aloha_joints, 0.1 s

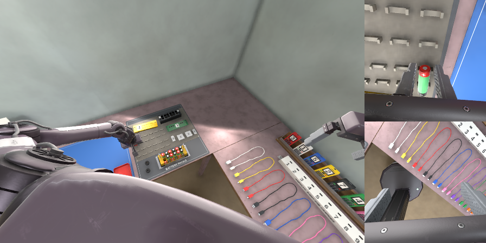R joints -19 129 25 116 -73 33 137, 418 -324 1256, 0 0 -100, 0 -100 0, 110. L joints 16 68 -60 90 -36 -32 -45, 368 437 828, 18 18 -97, -70 72 0, 28. Torso joints 908. Base. Head 20 54. Camera 123 26 1609, 54 20 -81, 34 -94 0
[0.280, 1.195, -1.052, 1.571, -0.623, -0.559, -0.781, 0.25, -0.332, 2.260, 0.440, 2.027, -1.266, 0.578, 2.388, 1.00, 0.908, 0.000, 0.000, 0.000, 0.351, 0.950]

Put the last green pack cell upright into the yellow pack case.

[0.279, 1.189, -1.054, 1.562, -0.616, -0.557, -0.787, 0.25, -0.331, 2.259, 0.440, 2.027, -1.266, 0.578, 2.388, 1.00, 0.908, 0.000, 0.000, 0.000, 0.351, 0.949]
